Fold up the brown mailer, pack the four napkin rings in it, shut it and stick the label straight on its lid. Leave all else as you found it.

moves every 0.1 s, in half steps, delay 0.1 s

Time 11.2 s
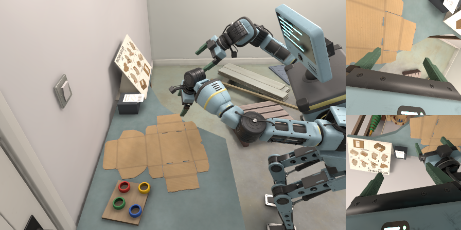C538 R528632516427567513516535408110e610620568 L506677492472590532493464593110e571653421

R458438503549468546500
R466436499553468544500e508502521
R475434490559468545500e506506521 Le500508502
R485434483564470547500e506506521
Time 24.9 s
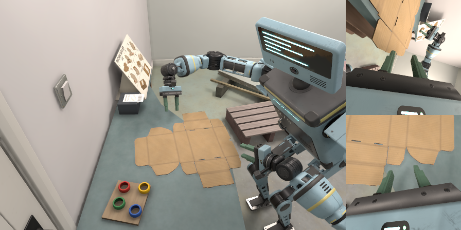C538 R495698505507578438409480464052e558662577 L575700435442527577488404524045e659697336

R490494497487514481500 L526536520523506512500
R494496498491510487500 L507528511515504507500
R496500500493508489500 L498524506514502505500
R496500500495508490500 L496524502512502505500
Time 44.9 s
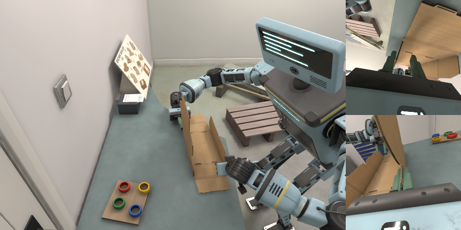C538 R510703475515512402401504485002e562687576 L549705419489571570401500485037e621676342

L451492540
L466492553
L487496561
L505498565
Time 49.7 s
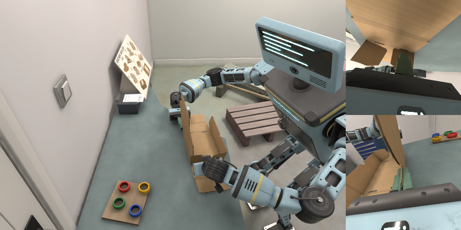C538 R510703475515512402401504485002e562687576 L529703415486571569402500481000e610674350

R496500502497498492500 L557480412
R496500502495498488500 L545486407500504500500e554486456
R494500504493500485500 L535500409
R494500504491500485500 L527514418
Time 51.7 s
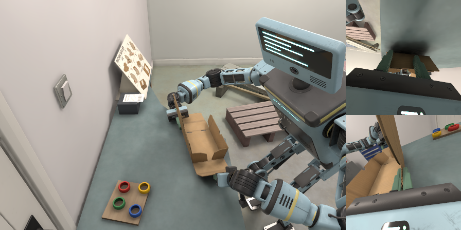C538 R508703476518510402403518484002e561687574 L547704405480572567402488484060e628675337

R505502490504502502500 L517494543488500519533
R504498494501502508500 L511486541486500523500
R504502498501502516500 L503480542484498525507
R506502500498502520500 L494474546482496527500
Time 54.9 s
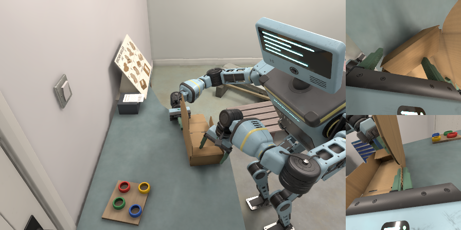C538 R510703475515513402401504485002e562688576 L538702430469595497426478564101e595652366

L481500490483530511490
L478498496483530513500
L478498498483530513489e497486508
L480498500481530513500
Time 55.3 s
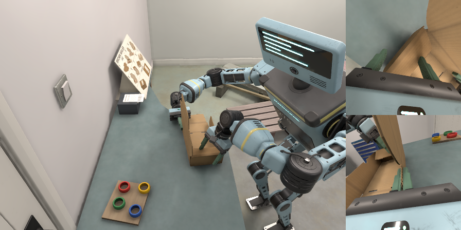C538 R510703475515512402401504485002e562687576 L533701428458591493449483584075e595650366

L482500501481530513491
L484504503479526510500
L486506503475524510490
L488510503471522510500
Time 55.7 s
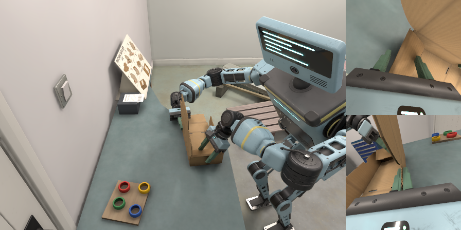C538 R510703475515513402401504486002e563687576 L529700429450586490467491594062e595648367

L490514499473518508478
L492524493477506506500
L495530486482494503500
L499526490490492501500
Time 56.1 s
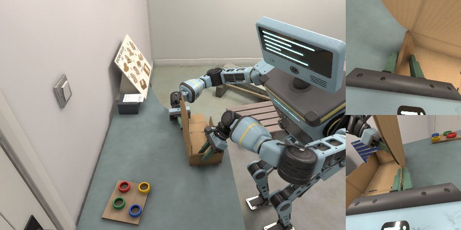C538 R510703475515512402401504486002e563687576 L527704428443579479478510597030e592647373

L503518490496496500490
L503518490498498498490
L503520490496496496490
L503518492502500498490
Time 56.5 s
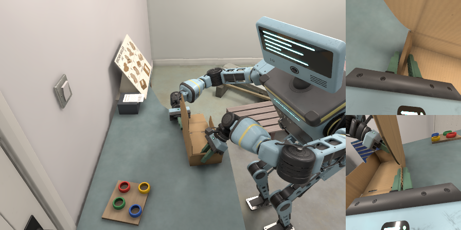C538 R510703475514513402401504486002e563687576 L527704427442578478477511597023e593647372

L500516498508504503492
L500514500512506505493
L500514498512506505494
L500514496506500502495
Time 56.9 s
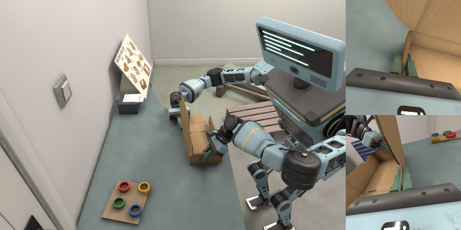C538 R510703475515513402401503486002e562687576 L527704427438578490485501599009e596649365

hold
L498514498498496502500
hold
hold
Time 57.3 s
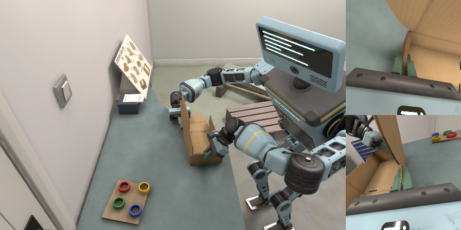C538 R510703475515513402401504486002e562687576 L527704427438578492486500599008e597649364

L498524496498496504508
L498534498
L498544498
L500548496498496500508
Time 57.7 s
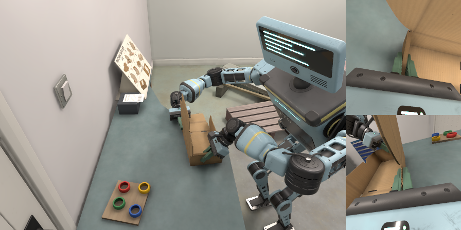C538 R510703475515513402401503486002e562687576 L527705427435576491487500599010e596650364

L500550496500494498508
L500546496
L500538496
hold
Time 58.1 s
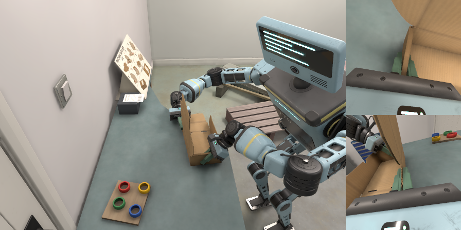C538 R510703475515513402401503486002e562687576 L527709427436577491486500599010e596652365

hold
R500500498498498498522 L498524498498498500505
R500500500500498500535 L496516498
R503500516510500503500 L496514498500498502500
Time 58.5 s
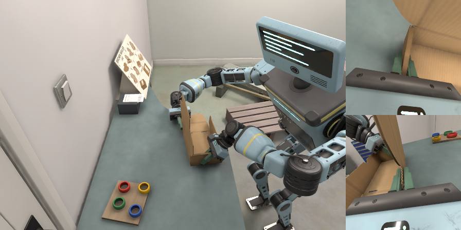C538 R511703475515513402401503485014e562687576 L527709427437577491486500599009e596652365

R503502536524500506527
R504502548532500507500
R508502549534500507508 L496514498500498502505
R512506545534500507500
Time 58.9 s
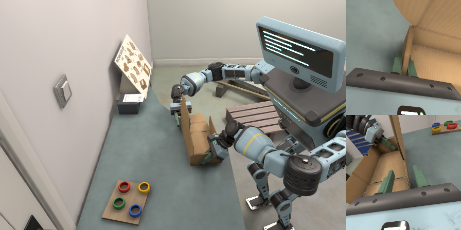C538 R512703483514531406401501486055e564681581 L527709427437577491486500599009e596652365

R519508538534500507500
R532510525534500507500
R541512509534500505500
R543508495532506503500
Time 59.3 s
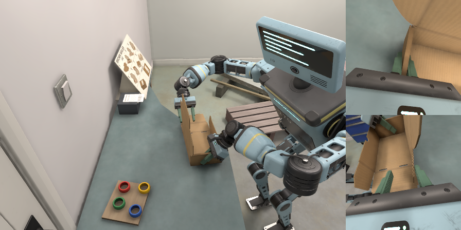C538 R518704490511554417401500486056e567673588 L527709427437577491486500599009e596652365

R537504483530512502500
R532502474528518502500
R527500468524522500500e487474491
R521500462522524498500
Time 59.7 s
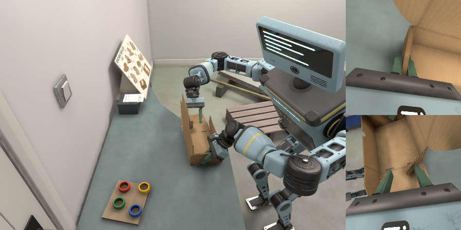C538 R527705485500573431400500499056e567666588 L527709427437577491486500599009e596652365

R516498455520526498500
R508500448512532499500
R498500444502534500500
R486502445500534500500
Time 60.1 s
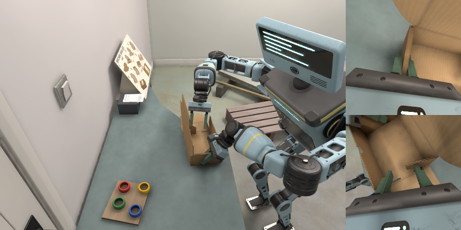C538 R529705476488579440402500518056e562663583 L527709427437577491486500599009e596652365

R474502448500534500500
R465502459498528500500
R462502473498520498500
R473502488 L496514498500500502500
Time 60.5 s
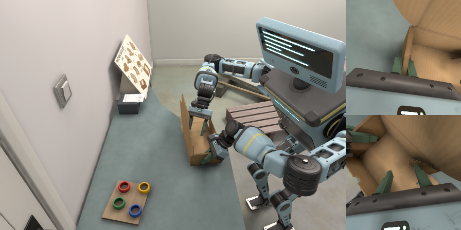C538 R524705466475579443408500540056e555664573 L527709427437577491486500599009e596652365

R488502495500504500500
hold
R500502502500498500500
R515502515500488500500
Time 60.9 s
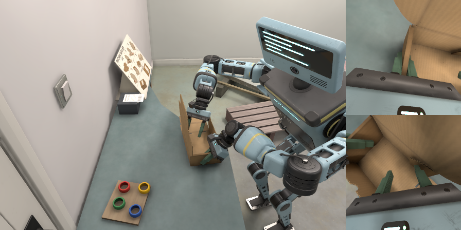C538 R522705465474579444409500542056e554664571 L527709427437577490485500599009e596652365

R530502530500478500500
R533500541500472500500
R526500548500468500500e532490547
R514502551498466500500
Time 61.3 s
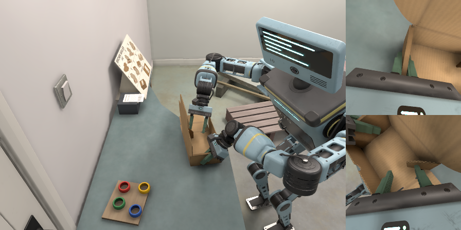C538 R528705472483579441404500527056e558664577 L527709427437577490485500599009e596652365

R500502552494468500500
R490502549490470499500
R485502543486474501500
R490502527488484501500
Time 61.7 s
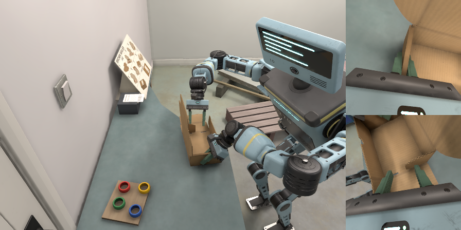C538 R527705484499574433400500502056e566665588 L527709427437577490486500599009e596652365

hold
R498502498500498500500
hold
hold
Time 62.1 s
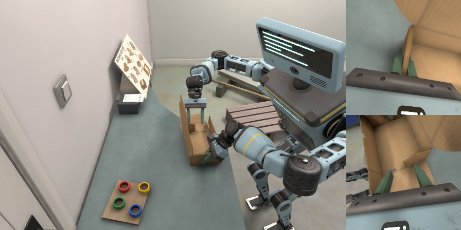C538 R527705486501572431400500499056e567665589 L527709427437577491486500599009e596652365

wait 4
R496502498
hold
R498502500
hold
R510500521500496500495
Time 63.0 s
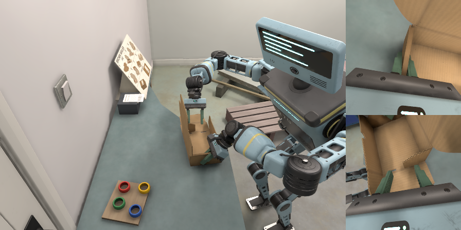C538 R527705485501572431400500499056e567665588 L527709427437577491486500599009e596652365

R528498556498488500500
R542496578496484500500
R552498578496484500495
R565500563498488500500
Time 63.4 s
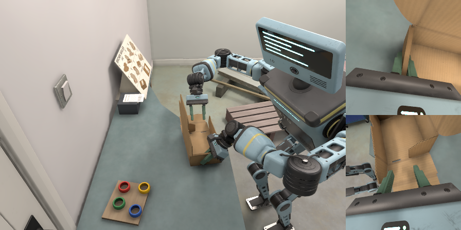C538 R534704498507571430400500490046e579664598 L527709427437577491486500599009e596652365

R579500540
R587500521
R588502509500498498500
R568500481
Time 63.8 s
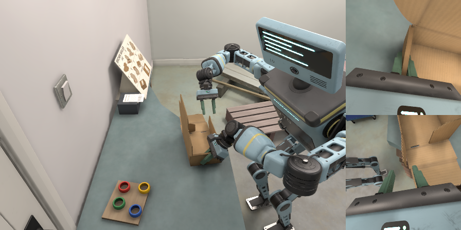C538 R551704506509571430401499487046e594660607 L527709427437577491486500599009e596652365

R535500441
R503502432500500500505
R479506460
R459510485500500500505
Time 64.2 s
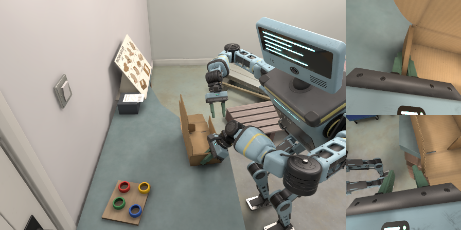C538 R558704496510571430401500486051e588662604 L527709427437577491486500599009e596652365

R446514492e467504481
R443512481
R451506462
R466502443
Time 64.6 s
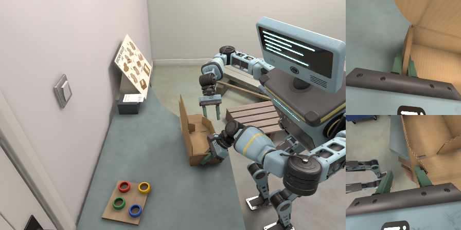C538 R547706492510571430401500486056e577665597 L527709427437577490485500599009e596652365

R483500434
R499500432
R515502433
R518502449
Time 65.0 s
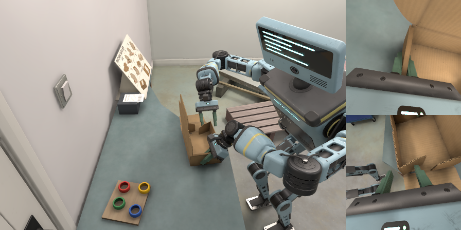C538 R544706480510571430401500486056e568667590 L527709427437577491486500599009e596652365

R510500475
hold
hold
R498502500500500500495
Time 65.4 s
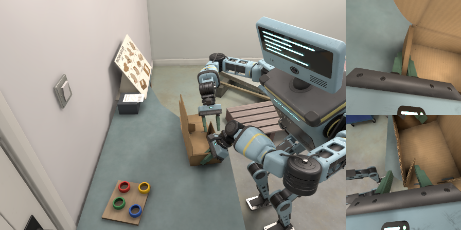C538 R547706473509571430401500486056e564668585 L527709427437577491486500599009e596652365

hold
R500502500500500498495
hold
R498500500500500500495
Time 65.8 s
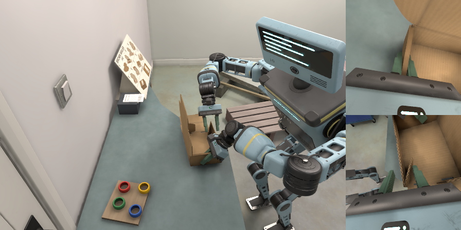C538 R547706473510571430401500486047e564668585 L527709427437577491486500599009e596652365

hold
R498500500500500500495
hold
R500502500500500500495
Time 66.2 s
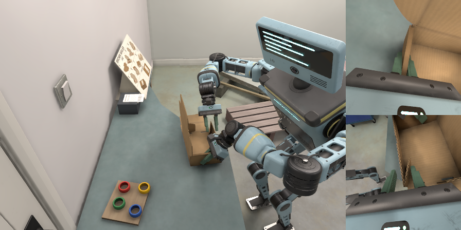C538 R547706473510571430401500486037e564668585 L527709427437577491486500599009e596652365

hold
hold
hold
R498500500500500500495
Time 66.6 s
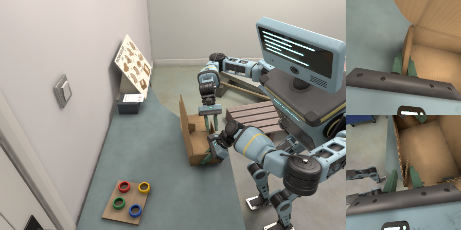C538 R547706473509571430401500486032e565668585 L527709427437577491486500599009e596652365

hold
R498500500500500500495
hold
R498502500500498500495
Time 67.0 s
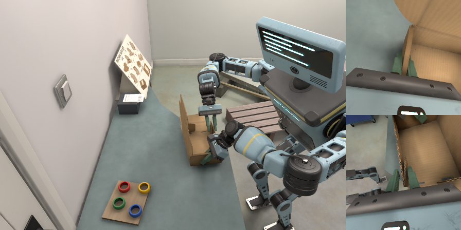C538 R547706473509571430401500486022e565668585 L527709427437577491486500599009e596652365

hold
R500502498500500498495
R500500498
R500500500500500500496
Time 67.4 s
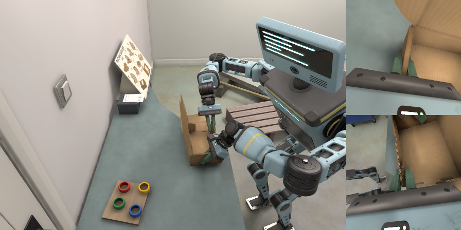C538 R547707473510571430401500486012e564668585 L527709427437577491487500599009e596652365

R500500500
hold
hold
hold
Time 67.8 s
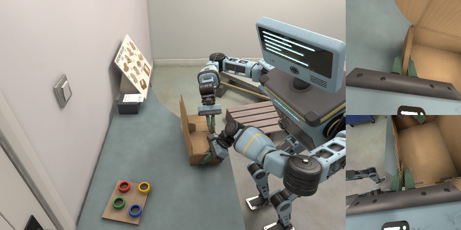C538 R546706473508571430401499487008e565668585 L527709427437578491487500599009e596652365

R502500500500498498497
hold
hold
hold
R504500500500494498508
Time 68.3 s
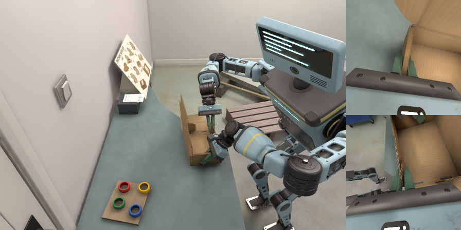C538 R546706473508571430401499488007e565668586 L527709427438578491487500599009e596652365

hold
hold
hold
R498502498500500500524
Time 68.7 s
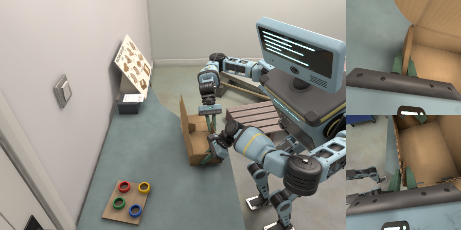C538 R547706473510571430401500486015e565668585 L527709427437578491486500599009e596652365

R498502498500500500500
hold
hold
R498500502500500500517
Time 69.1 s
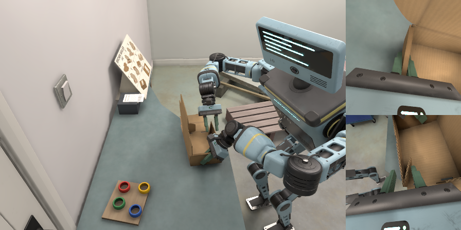C538 R547706473509571430401500486039e565668585 L527709427438578491486500599009e596652365

R495500510
R490500521
R482502545e526486528
R477500564500500498495
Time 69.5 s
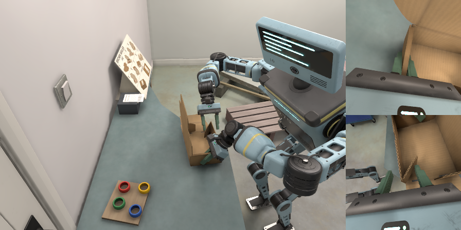C538 R546706477509571430401499486056e566668587 L527709427438578491486500599009e596652365

R476496570
R472492570500500500495
R453486564 L496512498502498504500
R433480563500500500495 L496512498506498504500
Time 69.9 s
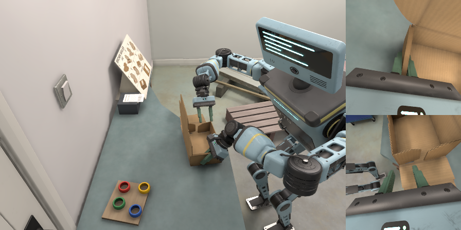C538 R538704494509570430401500486046e576665596 L527709427438578491486500599009e596652365

R427480562 L496512498508498505500
R430482569500500500495 L496512498509500507500
R446488580 L496512498511500507500
R461498587502500500495 L498512498511498507500
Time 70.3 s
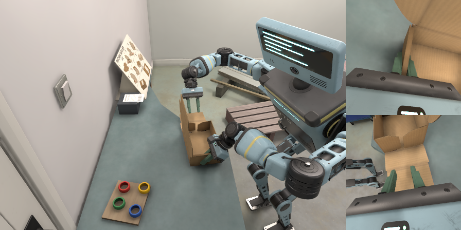C538 R524700509510570430401500486036e578664597 L527709427437578496486493599009e598653362

R474514578
R481532561500500500495
R490554523 L498512500502500504500
R499564488502500500495
